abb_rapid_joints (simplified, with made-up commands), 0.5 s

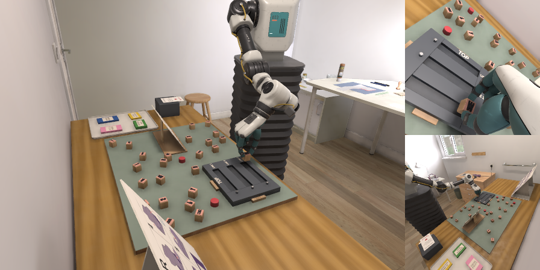R joints 41 -8 47 -41 -81 79, 603 -249 82, -2 2 -100, 33 -94 -3, 9, tips 15 30 124, 16 62 125, 7 45 63, -10 43 56, -22 42 51. Torso joints 436. Base. Camera 1378 -479 534, -89 9 -44, 9 100 2
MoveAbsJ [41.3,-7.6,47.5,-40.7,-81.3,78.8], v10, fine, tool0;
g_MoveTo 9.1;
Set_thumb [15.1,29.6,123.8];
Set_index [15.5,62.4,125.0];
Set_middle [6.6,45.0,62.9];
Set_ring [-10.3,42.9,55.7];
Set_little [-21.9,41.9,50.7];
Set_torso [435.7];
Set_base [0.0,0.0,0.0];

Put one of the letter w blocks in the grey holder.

MoveAbsJ [41.2,-7.6,46.0,-40.9,-80.0,79.8], v20, fine, tool0;
g_MoveTo 0.0;
Set_thumb [16.2,42.6,119.8];
Set_index [17.5,50.3,120.9];
Set_ring [-10.5,43.2,55.5];
Set_little [-21.3,41.2,50.8];
Set_base [-0.1,0.0,0.0];
